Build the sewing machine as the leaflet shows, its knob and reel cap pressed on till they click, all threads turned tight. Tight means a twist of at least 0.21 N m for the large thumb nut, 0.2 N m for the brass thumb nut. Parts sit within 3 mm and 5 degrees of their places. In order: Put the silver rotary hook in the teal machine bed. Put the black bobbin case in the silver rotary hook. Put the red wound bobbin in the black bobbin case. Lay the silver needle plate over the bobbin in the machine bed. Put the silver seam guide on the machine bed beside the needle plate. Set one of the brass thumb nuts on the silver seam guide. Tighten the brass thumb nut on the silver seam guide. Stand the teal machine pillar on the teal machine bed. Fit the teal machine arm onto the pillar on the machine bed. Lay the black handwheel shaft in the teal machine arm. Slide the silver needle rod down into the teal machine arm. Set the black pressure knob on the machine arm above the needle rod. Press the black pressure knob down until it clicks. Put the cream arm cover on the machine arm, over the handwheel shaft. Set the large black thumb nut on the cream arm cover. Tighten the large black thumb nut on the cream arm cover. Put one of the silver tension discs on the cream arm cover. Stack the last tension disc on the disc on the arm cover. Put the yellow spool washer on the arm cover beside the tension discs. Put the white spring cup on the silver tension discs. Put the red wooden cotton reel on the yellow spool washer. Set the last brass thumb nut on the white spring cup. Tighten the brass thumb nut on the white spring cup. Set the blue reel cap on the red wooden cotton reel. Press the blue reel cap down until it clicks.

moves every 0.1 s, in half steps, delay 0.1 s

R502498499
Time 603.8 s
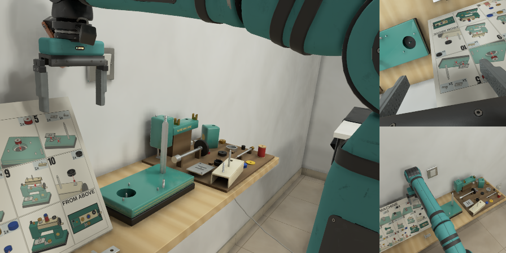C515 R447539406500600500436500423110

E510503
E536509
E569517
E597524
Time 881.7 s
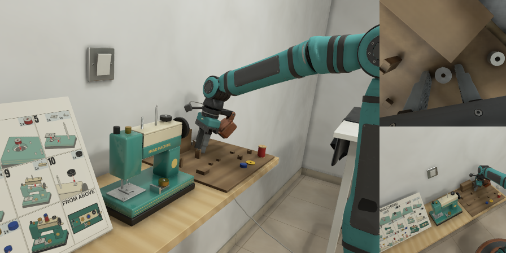C515 R516600529480598493465500594038

hold
hold
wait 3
R501480498500500500490
R503460497
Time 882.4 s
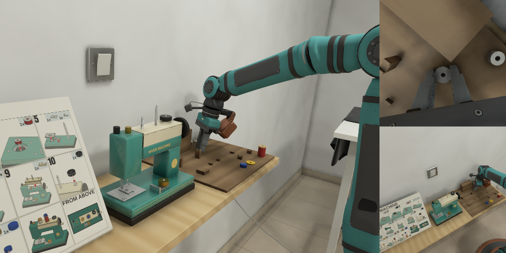C515 R516600529480598493465500594023

R512428490
R523404483
R530386466500498500500
R529378451500496500500
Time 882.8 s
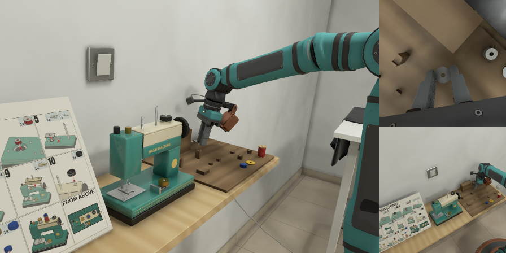C515 R518589527480598493465500594023

R514386426
R497396407500496500500
R478412391
R465424381498496499500
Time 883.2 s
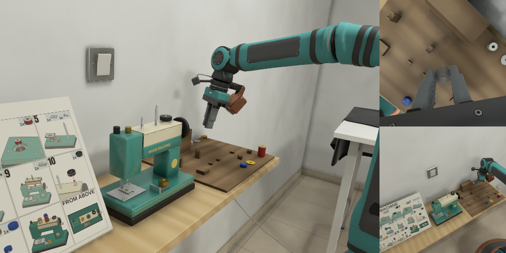C515 R520571515481598493464499593023

R456434376498496499500
R451440375497496501500
R450442372499496502500
R448444373499496502500
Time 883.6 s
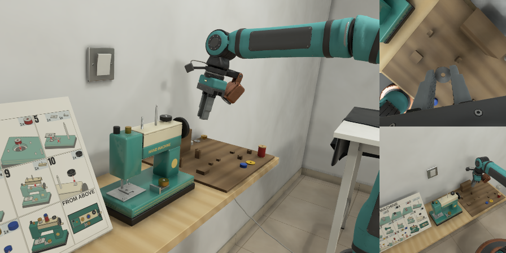C515 R513560496481598493462500592023

R449444373499494502500
R449444372
R449444371497496501500
R447444372497496501500
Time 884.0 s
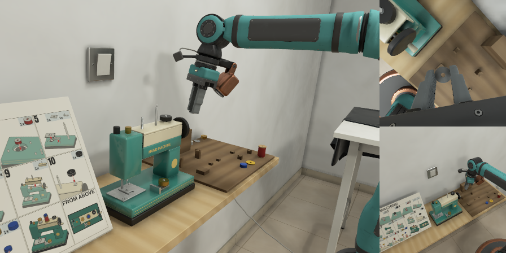C515 R506552478481598493460499592023

R445446373
R443448374498496499500
R435452376498494499500
R428458379
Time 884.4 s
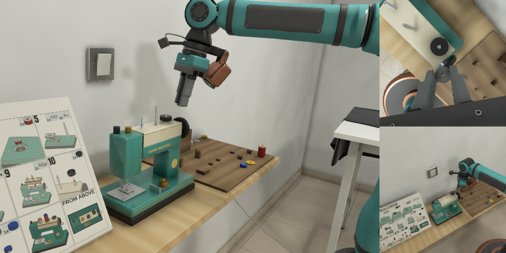C515 R497543457481598492458500591023

R419470389499496502500
R416484402499496502500
R424494428
R438500450
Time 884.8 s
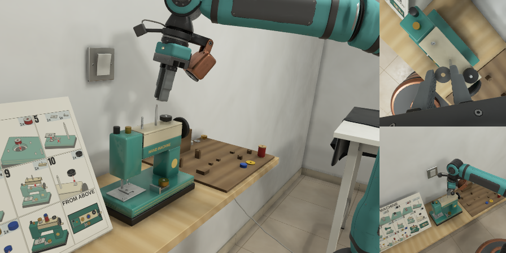C515 R484538439482598492456499590023

R462502472
hold
hold
R500498500
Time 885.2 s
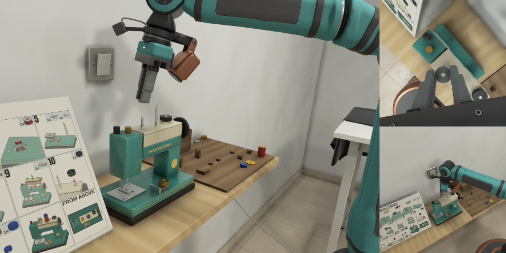C515 R476538433481598491455500590023

hold
hold
hold
hold
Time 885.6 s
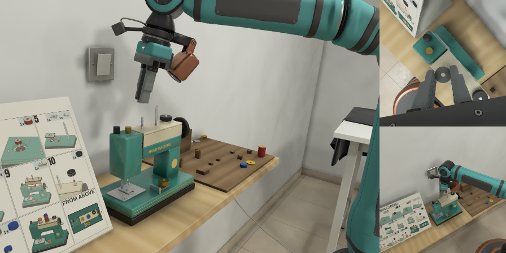C515 R476538433481598491455500590023

R505496503
hold
hold
R504498502
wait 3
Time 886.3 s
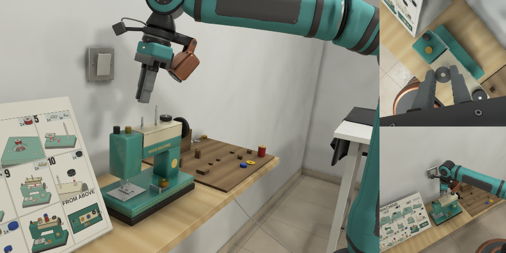C515 R476538433481598491455500590023

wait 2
R504510502500502500500
R504524502
R504538502499502502500
R502542501
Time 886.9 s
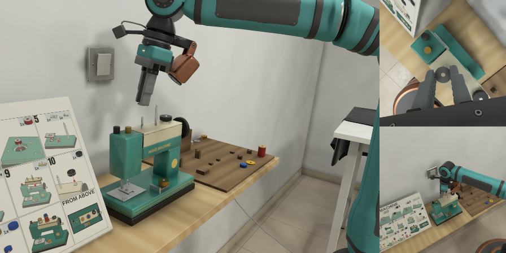C515 R476542433481598491456500590023

R502536501
R504528502
R504522502
R504522500
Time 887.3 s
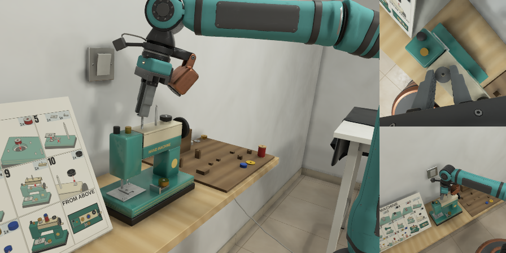C515 R476547433481598491456500590023

R503528499
R503532499
R502530501
R504526502
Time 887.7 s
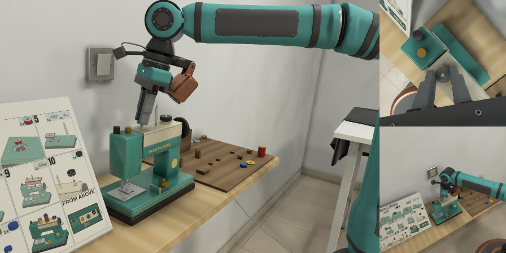C515 R476552433481598491456500590023

hold
hold
hold
R503498499
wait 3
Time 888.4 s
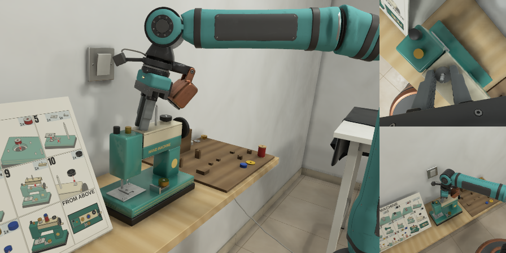C515 R476555433481598491456500590023

R502498501500500500510
R502498501500500500509
hold
hold
R504498500
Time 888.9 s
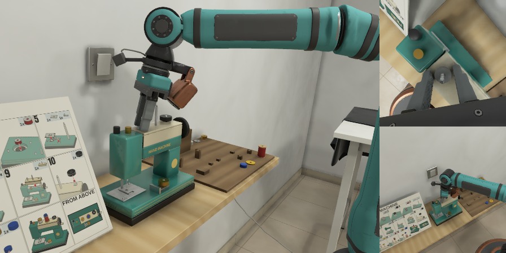C515 R476555433481598491456500590032

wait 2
R503482499
R503464499
R508442497
R519432494
R552440481500496500500
